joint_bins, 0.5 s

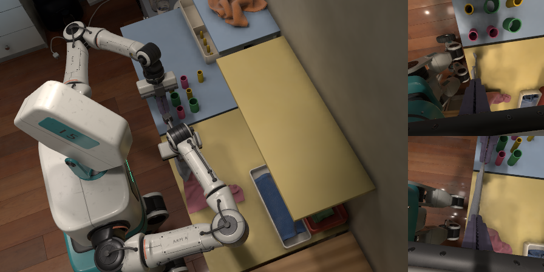R joints 99 14 -88 114 100 -76 11, 307 66 168, -4 24 -97, 100 -1 -5, 2. L joints 77 80 -67 131 -69 84 -38, 310 228 170, -5 -38 -93, 100 -1 -5, 2. Torso joints 303. Base. Camera 267 -600 1515, 9 46 -88, 93 -35 -9

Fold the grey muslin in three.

102 128 121 83 139 127 81 0 122 94 104 77 124 134 111 0 128 128 128 128
